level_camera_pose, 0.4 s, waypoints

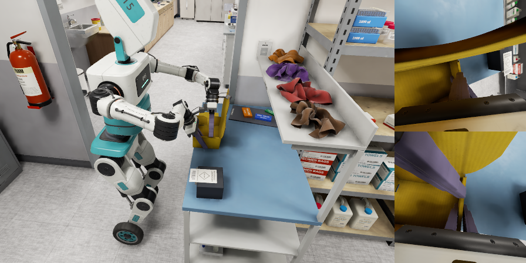R 61 781 962, 50 86 -5, -9 0 -100, 13. L 89 715 970, -1 87 -49, -9 -49 -87, 0. Base. Camera 1621, 1 58 81, 100 -2 0
R515695491550586495491500400013 L522679492499587451491451413000 B500500500

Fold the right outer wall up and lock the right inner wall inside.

R515696490549587496492500400023 L523684493500589454492454411000
